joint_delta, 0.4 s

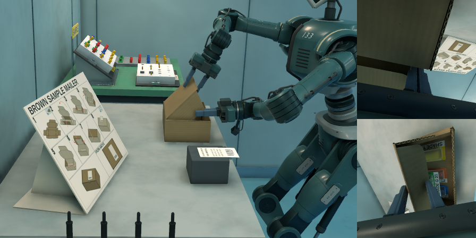R joints 100 22 -100 103 69 -79 -4, 509 -37 962, 48 -1 -88, -88 1 -48, 39. L joints 65 36 -108 120 -30 -90 106, 495 109 906, 100 -1 -8, 1 100 0, 2. Torso joints 358. Base. Camera 709 1756 1398, -8 -95 -30, -100 7 4

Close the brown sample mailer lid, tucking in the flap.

R495500499496506504493499 L496502499512495490495511 B500500500
